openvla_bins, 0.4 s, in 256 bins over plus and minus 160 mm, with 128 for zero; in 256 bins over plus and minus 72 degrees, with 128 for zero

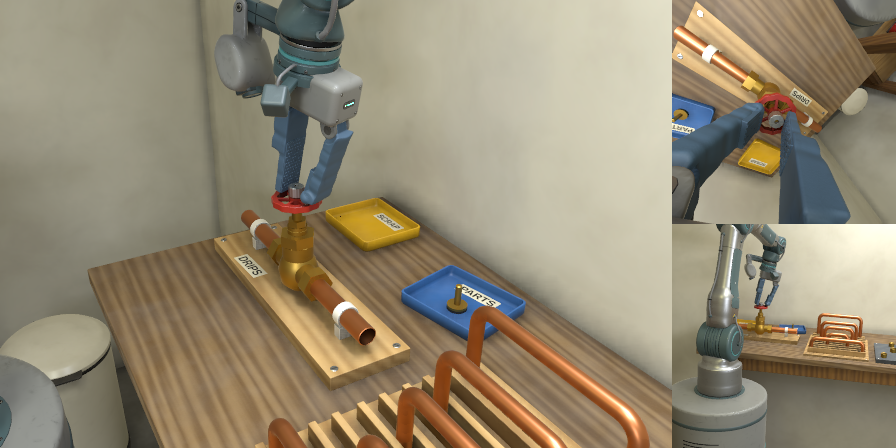R -52 -50 752, -16 79 59, -76 -47 44, 26. Camera 458, 0 -89 -46

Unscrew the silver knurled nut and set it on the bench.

135 127 130 128 208 170 75
